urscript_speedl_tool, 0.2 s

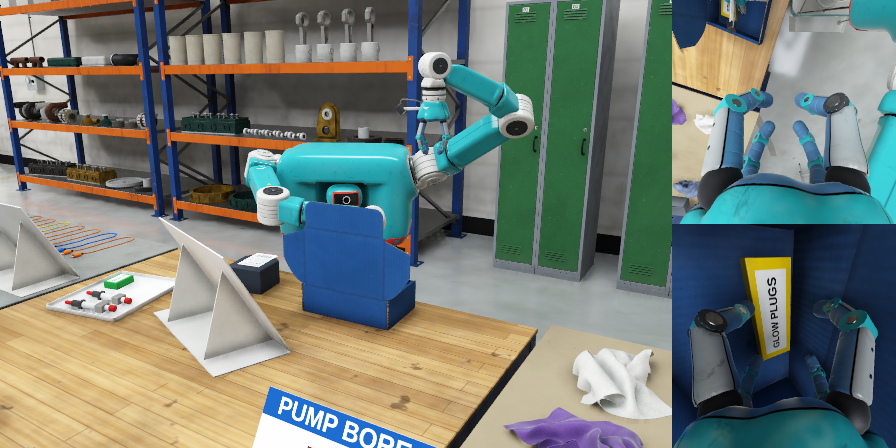R 47 601 1451, -22 87 -44, -93 -32 -18, 82, tips 0 -48 123, 48 0 123, 0 47 123, -48 0 123. L 254 229 1572, 0 100 1, -56 0 83, 36, tips 0 25 123, 25 0 123, 0 -24 123, -24 0 123. Base. Camera 1454, -1 26 96, 100 2 0

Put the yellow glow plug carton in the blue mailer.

speedl(in_tool([0.019, 0.017, -0.121, 0.69, -0.67, 0.06]), a=5) # right
rq_move(83) # right
set_thumb([0.000, -0.007, 0.000]) # right
set_index([0.010, 0.000, 0.000]) # right
set_middle([0.000, 0.013, 0.000]) # right
set_ring([-0.012, 0.000, 0.000]) # right
speedl(in_tool([0.000, 0.000, 0.000, 0.00, 0.00, 0.00]), a=5) # left
rq_move(182) # left
set_thumb([0.000, 0.000, 0.000]) # left
set_index([0.000, 0.000, 0.000]) # left
set_middle([0.000, 0.000, 0.000]) # left
set_ring([0.000, 0.000, 0.000]) # left
set_base([0.000, 0.000, 0.00])
